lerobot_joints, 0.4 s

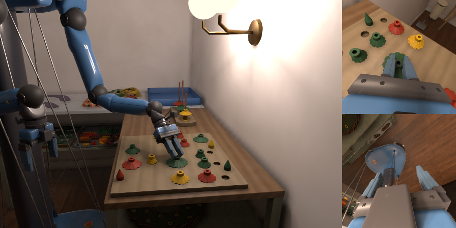R joints 5 -38 143 0 -105 0, 202 -227 891, 0 0 -100, -8 -100 0, 94. L joints -14 13 78 29 -48 141, 627 -4 856, 57 -52 -64, -67 -74 0, 23. Torso joints 713. Base. Camera 794 -829 1276, -22 93 -29, 97 23 1
{"right_j1.pos": 5.1, "right_j2.pos": -37.9, "right_j3.pos": 142.9, "right_j4.pos": -0.2, "right_j5.pos": -105.1, "right_j6.pos": -0.3, "right_grip.pos": 100, "left_j1.pos": -13.9, "left_j2.pos": 12.6, "left_j3.pos": 78.3, "left_j4.pos": 29.2, "left_j5.pos": -48.3, "left_j6.pos": 140.7, "left_grip.pos": 24, "t1.pos": 712.7, "forward.pos": 0.0, "left.pos": 0.0, "turn_left.pos": 0.0}

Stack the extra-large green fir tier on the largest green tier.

{"right_j1.pos": 5.1, "right_j2.pos": -38.0, "right_j3.pos": 142.9, "right_j4.pos": -0.2, "right_j5.pos": -105.1, "right_j6.pos": -0.3, "right_grip.pos": 100, "left_j1.pos": -13.9, "left_j2.pos": 12.2, "left_j3.pos": 84.6, "left_j4.pos": 27.0, "left_j5.pos": -53.5, "left_j6.pos": 144.2, "left_grip.pos": 0, "t1.pos": 712.8, "forward.pos": 0.1, "left.pos": -0.2, "turn_left.pos": 0.0}
